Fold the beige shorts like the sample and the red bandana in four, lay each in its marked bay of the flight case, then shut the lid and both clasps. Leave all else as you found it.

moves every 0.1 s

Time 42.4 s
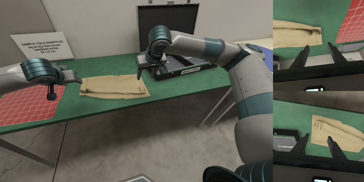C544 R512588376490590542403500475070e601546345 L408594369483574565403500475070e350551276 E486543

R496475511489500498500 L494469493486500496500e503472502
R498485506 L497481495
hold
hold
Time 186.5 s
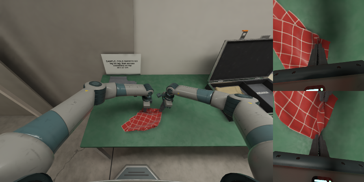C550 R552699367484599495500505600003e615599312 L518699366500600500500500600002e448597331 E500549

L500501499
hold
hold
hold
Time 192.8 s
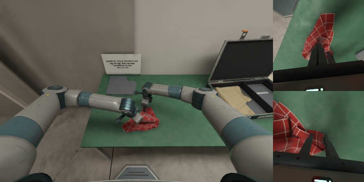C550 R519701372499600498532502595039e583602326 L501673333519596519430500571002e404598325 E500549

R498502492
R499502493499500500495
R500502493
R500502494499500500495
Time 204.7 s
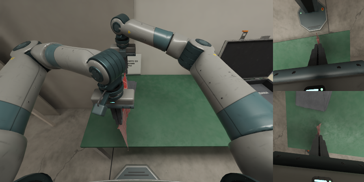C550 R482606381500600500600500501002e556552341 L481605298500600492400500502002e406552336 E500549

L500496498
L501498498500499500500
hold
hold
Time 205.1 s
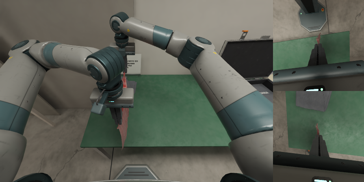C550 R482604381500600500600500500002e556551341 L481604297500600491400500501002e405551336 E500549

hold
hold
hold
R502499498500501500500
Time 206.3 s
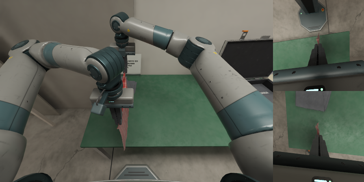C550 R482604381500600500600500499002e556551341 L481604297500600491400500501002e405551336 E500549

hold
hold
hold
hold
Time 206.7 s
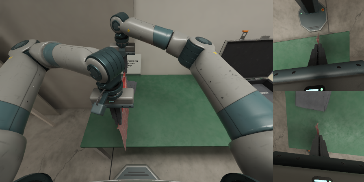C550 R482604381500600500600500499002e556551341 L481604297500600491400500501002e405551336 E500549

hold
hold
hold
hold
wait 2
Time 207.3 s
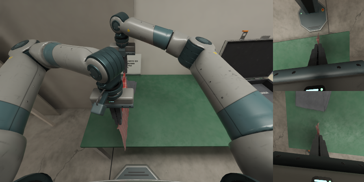C550 R482604381500600500600500499002e556551341 L481604297500600491400500501002e405551336 E500549

hold
hold
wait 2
R502499499 L503500499
R504500499 L505501499
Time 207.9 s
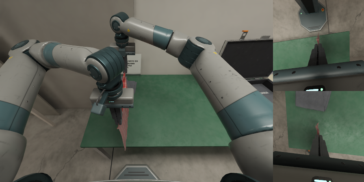C550 R482604381500600500600500499002e556551341 L481604297500600491400500501002e405551336 E500549

R508503499 L508503498
R512505499 L512505498501500500500
R517508500 L517508498
R521510500 L521510499
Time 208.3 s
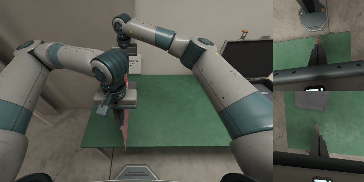C550 R485606381500600500600500499002e559552341 L484606297500600492400500501002e409552337 E500549

R526513500 L525513499501500500500
R530515499 L529515499502500500500
R532517499 L532517498
R534517498 L534518498502500500500
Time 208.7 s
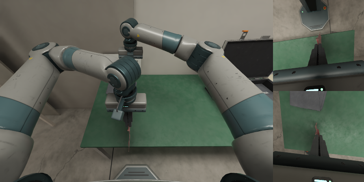C550 R492610382500600500600500499002e567555341 L491610297500600493400500501002e419555339 E500549

R534518498 L535518498
R533519498 L534519498502500499500
R532521498 L532521499
R531522499 L530523499
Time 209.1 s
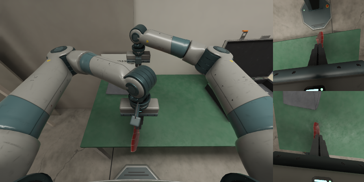C550 R503617381500600500600500499002e577559339 L503617297499600494400500501002e430559341 E500549

R529524499 L529524499
R528526499 L528526498501500500500
R527527498 L528526498
R527527498 L527528498
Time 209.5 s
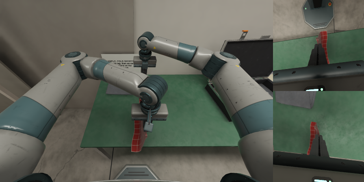C550 R513625381500600500600500499002e585564337 L512625297499600495400499501002e439565340 E500549

R527528498 L527528499
R527527499 L526528499502500499500
R526528498 L526528499
R527527499 L527527499
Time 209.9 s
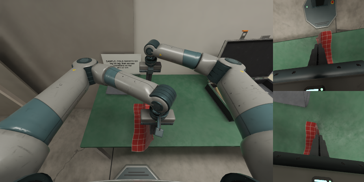C550 R521634381500600500600500499002e592569334 L520634297499600496400499501002e447571339 E500549

R527527499 L527527499
R527527499 L527526499502499500500
R527526498 L526527498
R527526498 L526527498
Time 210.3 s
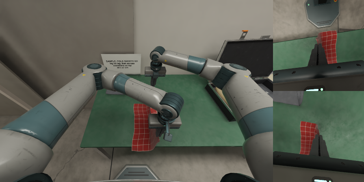C550 R529642381500600500600500499002e598573331 L528642297499600497400499501002e455577337 E500549

R526526498 L526526498502500499500
R525525499 L525525499
R522523499 L523523499
R520519499 L520520499
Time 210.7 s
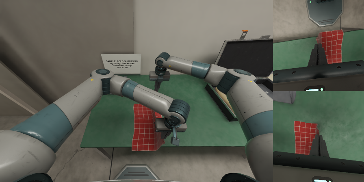C550 R538651381500600500600500499002e604577328 L537652297499600499400499500002e462582334 E500549

R516516499 L517516499501500499500
R513513499 L513513499
R509509499 L509509498
R506505499 L505506499501500500500
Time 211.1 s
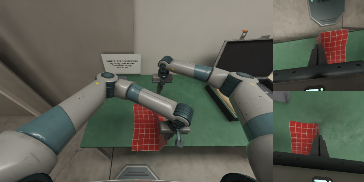C550 R542656381500600500600500499002e606579326 L542656297500600499400500501002e466585332 E500549

hold
R501501499 L501501499
hold
hold
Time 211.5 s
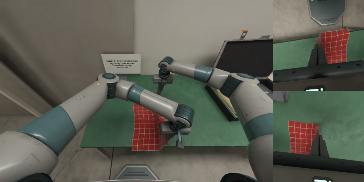C550 R544657381500600500600500499002e607580325 L543658297500600500400500501002e467586332 E500549

L499499499
hold
hold
hold
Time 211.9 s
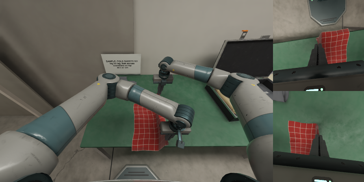C550 R544657381500600500600500499002e607580325 L543658297500600500400500501002e467586332 E500549

R498498498 L498499499
R497498499 L497499499
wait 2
L498499499
hold
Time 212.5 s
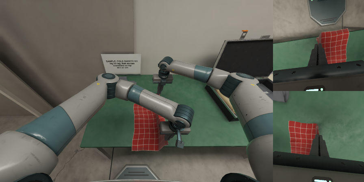C550 R543657381500600500600500499002e607580325 L543657297500600500400500501002e466586332 E500549

hold
R498500498 L498500499
R496503498 L496502499
R492507498500500498500 L492507499
R489511499500500497500 L488511499
R485516499500500496500 L483516498
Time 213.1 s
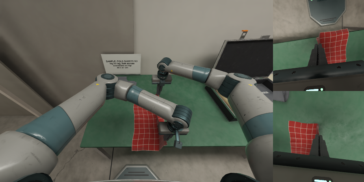C550 R542659381501600500600499499002e605581326 L541659297500600500400500501002e464587332 E500549

R481520498501500495500 L479520499
R478522498501500494500 L477523498
R476523498501500493500 L475525498
R475524498500500493500 L473525498
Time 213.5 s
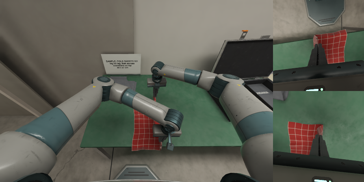C550 R537665381506600500600494499002e597584329 L535665297500600500400500501002e458591332 E500549

R474525499500500493500 L472525498
R474525499500500493500 L472525498
R474525498501500492500 L472525499
R474524499501500492500 L472525499
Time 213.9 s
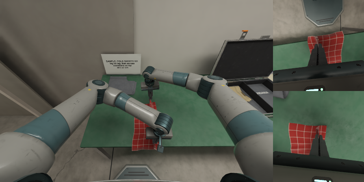C550 R528675381515599499599485499002e584588331 L526675297500600500400500501002e450596331 E500549

R473524498501500492500 L473525499e474510498
R473524499501500492500 L473525498500500501500
R473525498501500492500 L474525499500500502500
R474525499501500492500 L473526499
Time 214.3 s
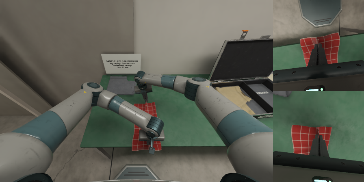C550 R521681381522598500597478499002e570592332 L519681297499600500400499501002e443599330 E500549

R475525499500500492500 L474526499500500502500
R475525498500500492500 L474526499500500503500
R476524498501500492500 L476525499
R479520499501499493500 L479522499
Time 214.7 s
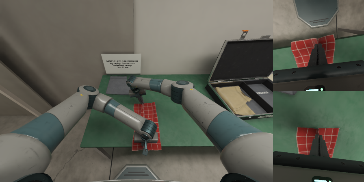C550 R512691381532595499595468499002e553597331 L510691297496600500400496501002e437603328 E500549

R483516499501499494500 L483518499500500502500
R487512498 L488513499e492502498
R492508498 L492509499
R496504499501500499500
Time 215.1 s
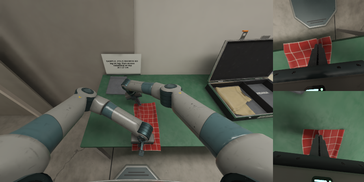C550 R508696381537593500593463500002e541599328 L506696297495600500400495501002e435605327 E500549

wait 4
L500499499
hold
R502499499 L501499499
hold
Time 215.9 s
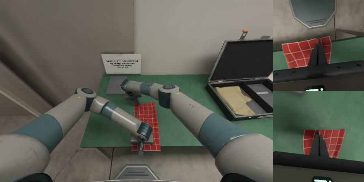C550 R507697381537593500593463499002e540600328 L505697297495600500400495501002e434605327 E500549

hold
hold
R501498498
hold
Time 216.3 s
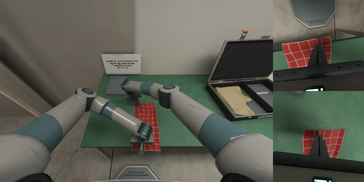C550 R507697381537593500593463499002e540600328 L505697297495600500400495501002e434605327 E500549

hold
hold
R498499499500500501514 L497500499500500500514
R495499499500500502522 L494500499500500500522
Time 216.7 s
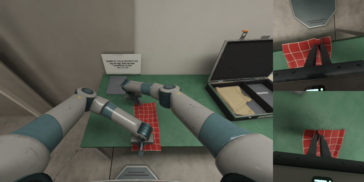C550 R507697381537593500593463499011e540600328 L505697297495600500400495501016e434605327 E500549

R492499499500500504500 L490499498
R490499498500500505516 L488499498500500500515
R488499498500500507500 L486499498
R485499498500500509515 L484499499500500499516
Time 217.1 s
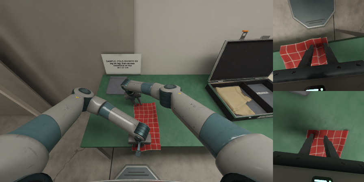C550 R504697381531595500595469499053e541600328 L501697296495600500400495501053e431605327 E500549

R482499498500500510500 L483499499
R480498499500500511504 L481498499500500498503
R477498499500500511500 L480498499e476494500
R475497499500500510503 L480497499500500498504e475493499
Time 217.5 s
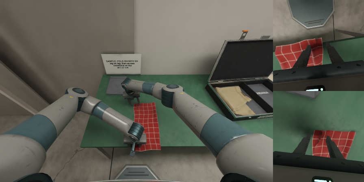C550 R497697381520598500598480499062e543600328 L495697297497600500400497501062e424604327 E500549

R474497499500500510500 L481495499500500497500e474492499
R473496498500500510500 L482493498e474492498
R476492498500498509500 L484491497500503498500e478490500
R479488497500496508500 L485488497500505499500e483488502
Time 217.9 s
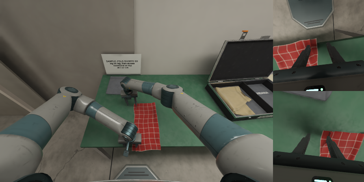C550 R489696381510599500599490500062e543600328 L490695296500600500400500502062e416602326 E500549

R483481495500494507500 L488484496500508499500e488484505
R487478494500494506500 L489481496500508500500
R491481495500496505500 L493484496500507500500
hold
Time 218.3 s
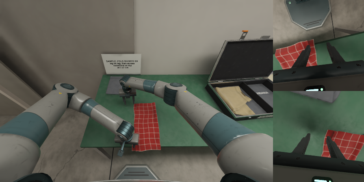C550 R484690380504600500600496506062e547598330 L486690295500600500401500510062e413597328 E500549

hold
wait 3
L500499499
L499499499 B500499500
L498499500 B499498500
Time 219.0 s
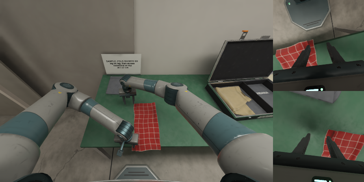C550 R484689380503600500600497506062e548598330 L486689295500600500401500511062e412596328 E500549

L498500501 B498497500
L497500501 B498496500
L496499501 B498496500
L494499502 B498495500
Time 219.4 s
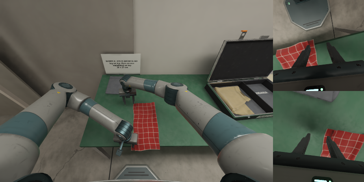C550 R484689380503600500600497506062e548598330 L485689296500600500401500511062e411596328 E500549

L493499503 B497494500
L492500503 B497493500
L492499503 B496493500
L491499503 B496492500
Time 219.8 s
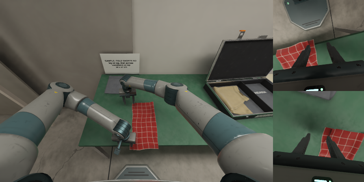C550 R484689380503600500600497506062e548598330 L482689297500600500401500511062e408595327 E500549

L490499504 B496492500
L489499505 B496491500
L488500506 B495490500
L487500506 B495489500
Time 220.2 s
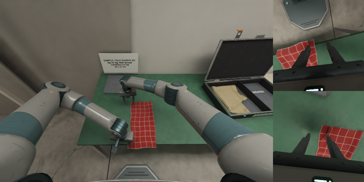C550 R484689380503600500600497506062e548598330 L479689299500600500401500511062e404593326 E500549

L487499506 B494489499
L486499507 B494489499
L484499507e485489498 B494488500
L483499507 B494487500
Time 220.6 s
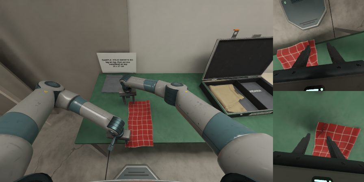C550 R484689380503600500600497506062e548598330 L474689301500600500401500511062e399591325 E500549

L483499508 B493487500
L484499508 B493486500
R501498498 L483499508 B493486500
L482499508 B493486500
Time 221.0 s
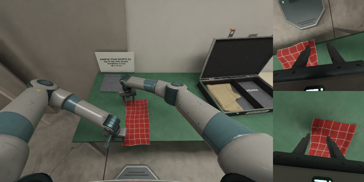C550 R484689380503600500600497506062e548598330 L468689304500600500401500511062e394588324 E500549

L481499509 B493485500
L480499509 B493485500
L481499509 B492485500
L481499509e485487495 B492485499
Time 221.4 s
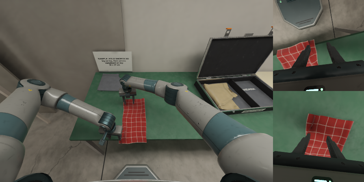C550 R484689379503600500600497506062e548598330 L462689307500600500401500511062e387585321 E500549

L480499509 B492484500
L480499509 B492484500
L480500510 B492484500
L479499510 B492484499
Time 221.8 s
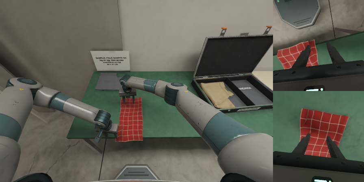C550 R484689380503600500600497506062e548598330 L456689310500600500401500511062e382581320 E500549

L479499510 B492484500
L479499509 B492483500
L479499509 B492483500
L479499510 B492484500
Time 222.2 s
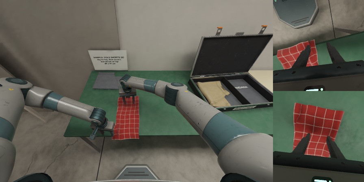C550 R484689380503600500600497506062e549598330 L450689313500600500401500511062e377578316 E500549

L480499510e488489493 B493485500
L479499510 B493484500
L480499510 B492484500
L480499509 B492485500
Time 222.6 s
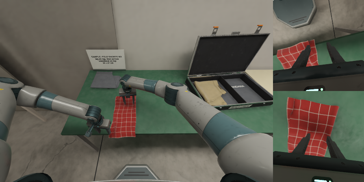C550 R484689379503600500600497506062e548598330 L442689317500600500401500511062e372575313 E500549

L481498508 B492485499
L481499508 B493485499
L481499509 B493485500
L482499509 B493486500
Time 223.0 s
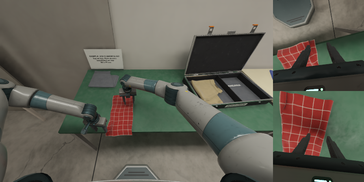C550 R484689380503600500600497506062e549598330 L437689320500600500401500511062e368573310 E500549

L482499509 B493486500
L483499508e493492495 B494487500
L483499507e495493496 B494487500
L484499507e494494495 B494488500
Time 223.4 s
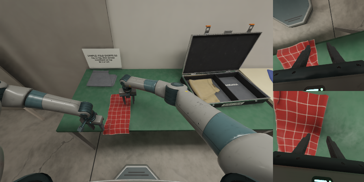C550 R484689380503600500600497506062e548598330 L430689323500600500401500511062e364570308 E500549

L485499506e494494495 B494488500
L486499506 B494489500
L486499506 B494489500
L487499506 B495490500
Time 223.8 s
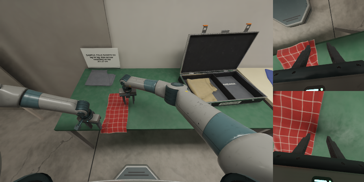C550 R484689380503600500600497506062e548598330 L425689326500600500401500511062e362568306 E500549

L488499506 B496491500
L489499506 B496492500
L489499505 B496492500
L490499504 B496492500
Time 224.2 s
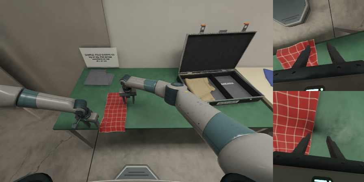C550 R484689380503600500600497506062e548598330 L421689328500600500401500511062e360567304 E500549

L492499503 B497493500
L493499502 B497494499
L494499502 B497495499
L494499502 B498496500
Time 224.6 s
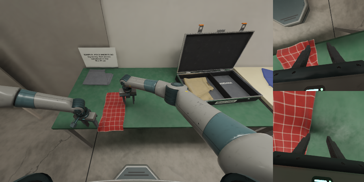C550 R484689380503600500600497506062e548598330 L418689329500600500401500511062e359567303 E500549

L496499502 B499496501
L496499502 B499497500
hold
L499498500 B499499500
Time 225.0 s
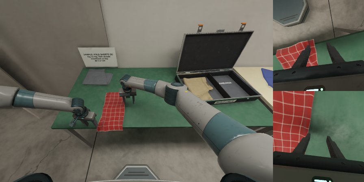C550 R484689380503600500600497506062e548598330 L417689330500600500401500511062e359566303 E500549

hold
hold
hold
hold
